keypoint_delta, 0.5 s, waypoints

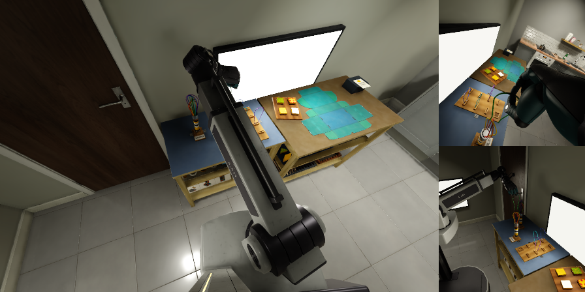R 46 461 621, 8 95 31, 95 -17 26, 0, tips 18 39 103, 20 54 103, 7 34 79, -8 30 71, -17 31 63. Base. Camera 892, 0 84 55, 100 0 0

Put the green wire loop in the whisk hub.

R502542500493501498502500500t499501499i501499500m500500500r500500499l501500501 B500500500
